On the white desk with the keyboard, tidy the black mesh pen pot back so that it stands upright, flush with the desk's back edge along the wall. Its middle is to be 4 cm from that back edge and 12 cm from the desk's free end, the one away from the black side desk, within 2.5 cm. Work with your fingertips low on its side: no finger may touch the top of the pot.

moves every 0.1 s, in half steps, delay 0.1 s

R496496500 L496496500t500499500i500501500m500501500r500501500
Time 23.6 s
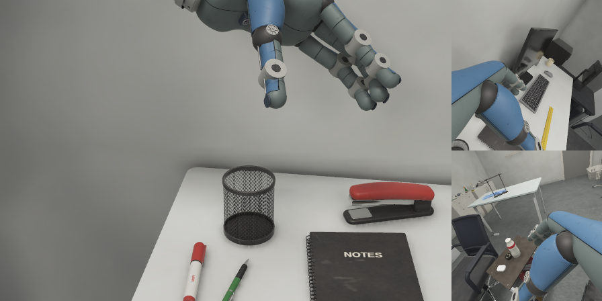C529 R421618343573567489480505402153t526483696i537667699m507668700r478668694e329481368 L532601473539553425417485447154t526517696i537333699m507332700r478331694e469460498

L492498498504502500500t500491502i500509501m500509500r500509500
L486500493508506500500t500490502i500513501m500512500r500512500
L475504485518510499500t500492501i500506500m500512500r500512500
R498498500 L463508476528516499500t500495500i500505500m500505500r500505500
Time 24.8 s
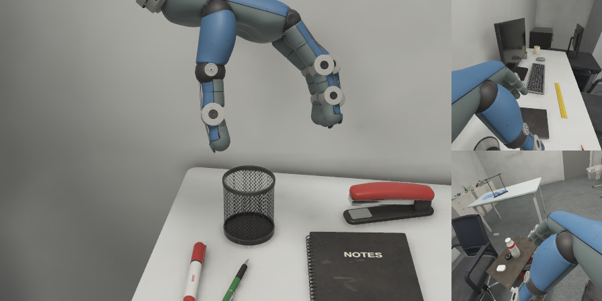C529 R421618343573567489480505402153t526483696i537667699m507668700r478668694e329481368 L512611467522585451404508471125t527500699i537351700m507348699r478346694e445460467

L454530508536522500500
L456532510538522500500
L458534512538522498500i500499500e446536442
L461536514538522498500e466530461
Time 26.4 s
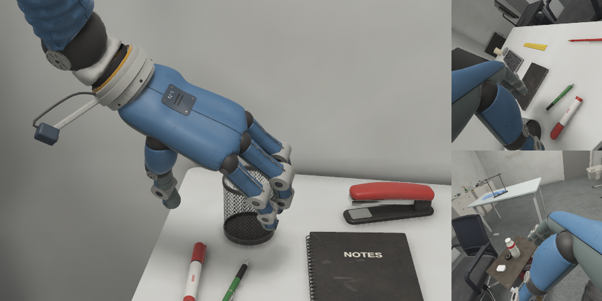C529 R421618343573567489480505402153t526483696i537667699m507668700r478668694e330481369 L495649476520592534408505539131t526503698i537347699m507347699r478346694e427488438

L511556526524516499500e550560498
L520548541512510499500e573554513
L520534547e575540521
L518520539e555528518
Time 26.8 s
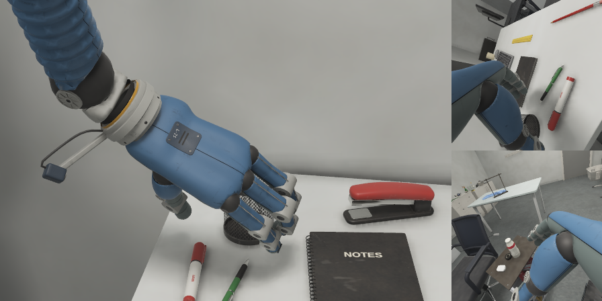C529 R421618343573567489481505402153t526483696i537667699m507668700r478668694e330481368 L498659481523586546412499547131t526503698i537347699m507347699r478346694e433499436

L511506526e530514511
Le512506503
hold
hold
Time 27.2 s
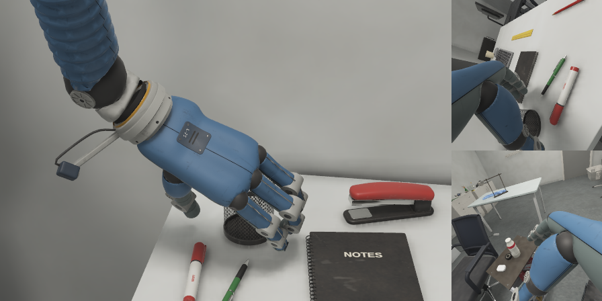C529 R421618343573567489481505402153t526483696i537667699m507668700r478668694e329481368 L500661485523586545412500547131t526503698i537348699m507347699r478346694e441502439

hold
hold
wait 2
L496492500
hold
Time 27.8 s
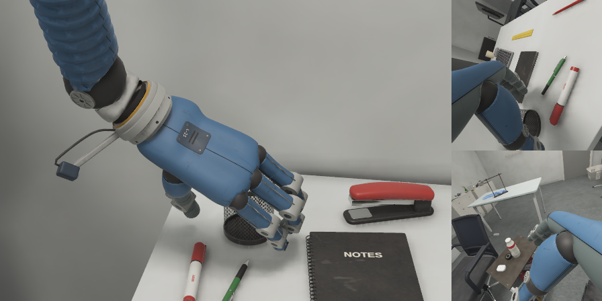C529 R421618343573567489481505402153t526483696i537667699m507668700r478668694e330481368 L500661485523586545412500547131t526503698i537348699m507347699r478346694e441502439

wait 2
L498496502
hold
L498498504t500494500i500505500m500504500r500504500
L505504516t500486500i500513500m500512500r500512500
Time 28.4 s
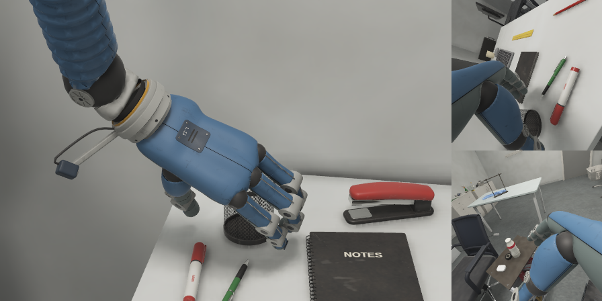C529 R421618343573567489481505402153t526483696i537667699m507668700r478668694e330481368 L500661485523586545412500547130t526503698i537348699m507347699r478347694e441501439

L513510531t500487500i500513500m500512500r500512500
L520516545t500494500i500506500m500511500r500511500
L522518549t500496500i500504500m500505500r500505500
L518514543m500499500
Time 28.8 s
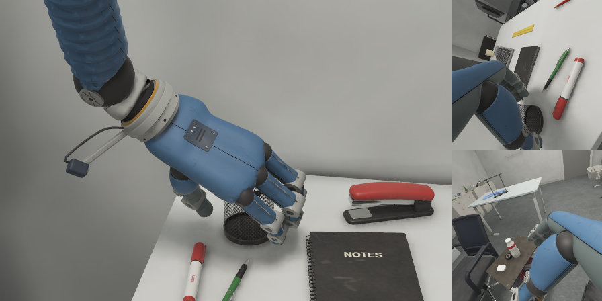C529 R421618343573567489481505402153t526483696i537667699m507668700r478668694e330481368 L503663491523586545412499547104t527490698i537361699m507361700r478361694e446504441

L513508529t500494500i500505500m500499500
L505502514t500499500i500501500m500501500
L500498506
hold
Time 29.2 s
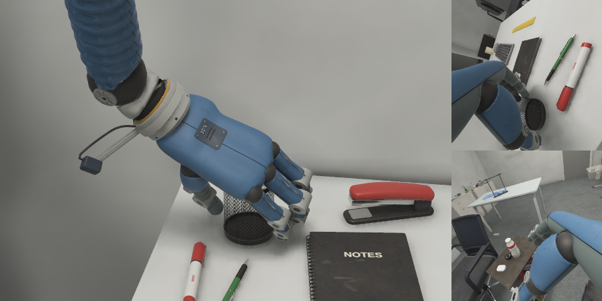C529 R421618343573567489481505402153t526483696i537667699m507668700r478668694e329481368 L505666496523587544412500547098t527486698i537364699m507362700r478362694e453508444

hold
hold
Lt500495500i500505500m500504500r500504500
Lt500487500i500513500m500512500r500512500
Lm500512500r500512500
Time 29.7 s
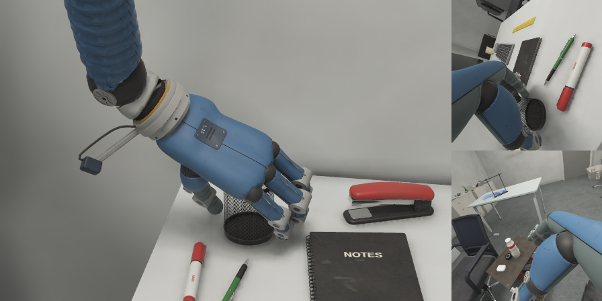C529 R421618343573567489481505402153t526483696i537667699m507668700r478668694e329481368 L505666496523586545412500547097t527486698i537365699m507363700r478363694e453508444

Lt500498500i500501500m499500500r500506500
Lt500497500i500501500m500499500r500504500
Lt500493500i500503500m500500499r500503500
L498496504t500492500i500505500m500503500r500502500
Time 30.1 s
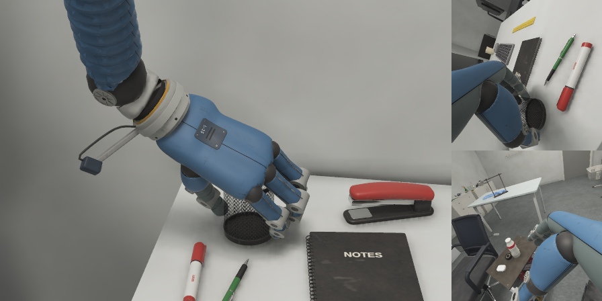C529 R421618343573567489481505402153t526483696i537667699m507668700r478668694e330481368 L505666496523586545412500547080t527477698i537373700m507370700r478374694e453508444

L499496514t500493500i500505500m500504500r500503500
L497496530t500493499i500507499r500503500
L498496556m500503499r500504500
L501496578
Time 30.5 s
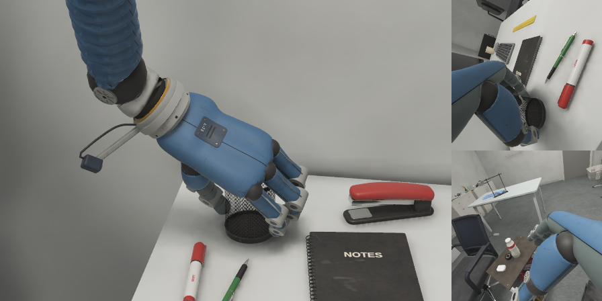C529 R421618343573567489481505402153t526483696i537667699m507668700r478668694e330481368 L505665498523586545412500547074t526474698i537374700m507375699r478378694e454509445

L502496596i500506500m500501500
L502496602t501494500i500505500
L500496600t501495500
L500496594
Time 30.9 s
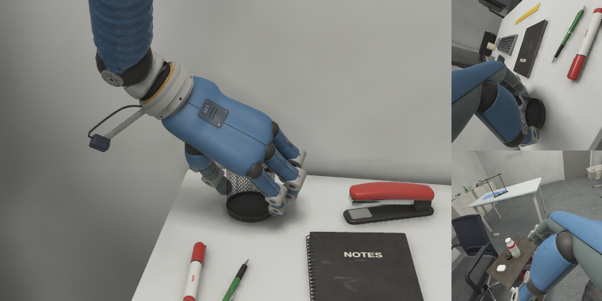C529 R421618343573567489481505402153t526483696i537667699m507668700r478668694e329481368 L506665514524587544412500547073t526474698i537375700m507376699r478380694e465513453

R496498500 L499498580t501496500i499504500
L501496564t501497500m500499500
L500496546t501498500
L499496530i500503500
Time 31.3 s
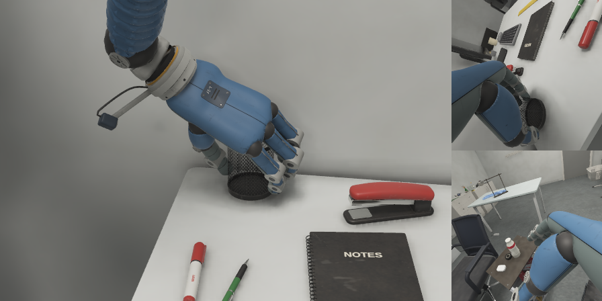C529 R421618343573567489481505402153t526483696i537667699m507668700r478668694e329481368 L507665530524587544412500547074t526475698i537375700m507376699r478380694e475519462

hold
L498498506
Li500504499
hold
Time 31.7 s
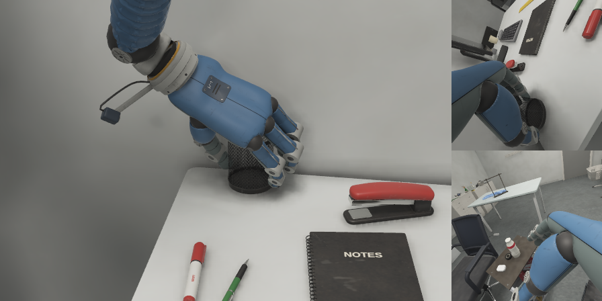C529 R421618343573567489481505402153t526483696i537667699m507668700r478668694e329481368 L507665533523587544412500547075t527475698i537375700m507375699r478380694e477520464

Lt501497499
Lt500497500i500502500
Lt500499500i500501500
Lt500501500i500499500m500499500r500499500
Lt500502500i500498500m500497500r500497500
Lt500503500i500496500m500496500r500496500
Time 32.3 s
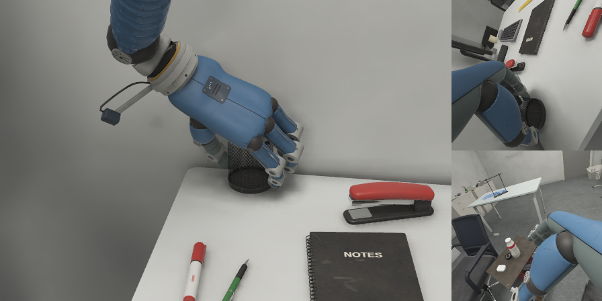C529 R421618343573567489481505402153t526483696i537667699m507668700r478668694e329481368 L507666534523586545412500547076t526476698i537374700m507375699r478380694e477520464

Lt500504500i500495500m500495500r500495500
Lt500509500i500492500m500492500r500486500
hold
Li500496500
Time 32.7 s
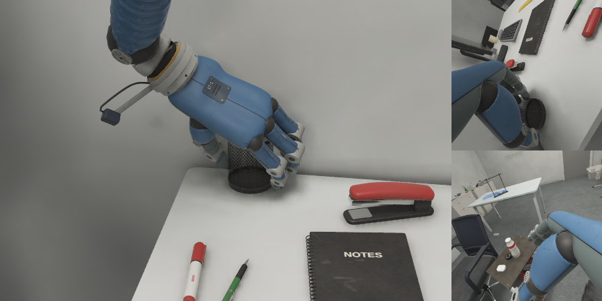C529 R421618343573567489481505402153t526483696i537667699m507668700r478668694e329481368 L507666534523586545412500547087t526481698i537368700m507368699r478372694e477520464

hold
L496494498t500503500i500497500m500497500r500497500
L491488488i500497500r500497500
L485478475t500503500i500497500m500497500r500497500
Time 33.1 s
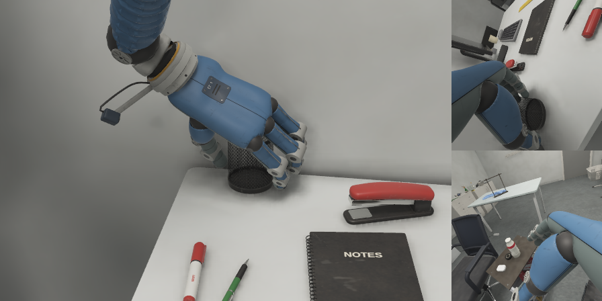C529 R421618343573567489481505402153t526483696i537667699m507668700r478668694e329481368 L507665533523586545412500547099t526487698i537363700m507363699r478362694e476520464

L476466453t500504500i500496500m500496500r500496500
L469454433r500496500
L464444415t500505500i500495500m500495500r500495500
L466438407
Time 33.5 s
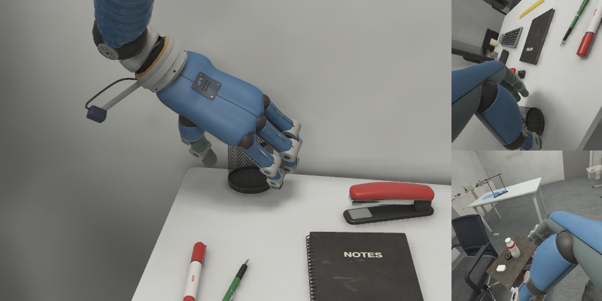C529 R421618343573567489480505402153t526483696i537667699m507668700r478668694e329481368 L503659524524586544412500547107t526491698i537359700m507359699r478358694e471513458

L472436403t500505500i500495500m500495500r500495500
L480436405t500504500
L492440408500500500500t500505500i500495500m500495500r500495500
L500448416t500504500m500496500
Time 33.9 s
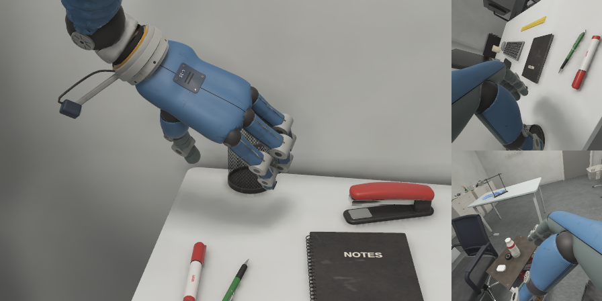C529 R421618343573567489481505402153t526483696i537667699m507668700r478668694e329481368 L498648506524586545411500547118t526497698i537353700m507354699r478352694e453496448

L507460436t500505500i500495500m500495500r500495500
L508472458
L505484480
R498496502
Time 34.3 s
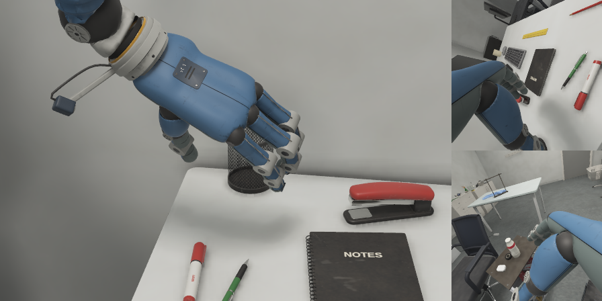C529 R421618343573567489481505402153t526483696i537667699m507668700r478668694e330481368 L499641495523586545411499546129t526502698i537348700m507348699r478347694e439484445

hold
hold
hold
hold
